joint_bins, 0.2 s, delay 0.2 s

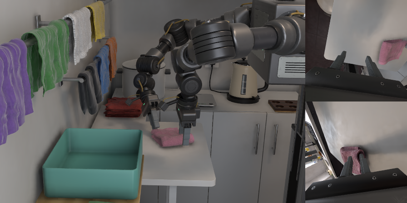R joints 78 21 -115 78 -31 30 -47, 509 -42 43, -26 65 -71, 25 -66 -70, 22. L joints 94 43 -116 126 -58 -10 -3, 411 225 112, 2 -21 -98, 14 -97 21, 60. Torso joints 842. Base. Camera 497 1540 645, 2 -95 -30, -100 -2 1

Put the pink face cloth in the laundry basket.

129 130 127 128 127 129 127 50 128 128 128 128 128 128 128 138 128 128 128 128
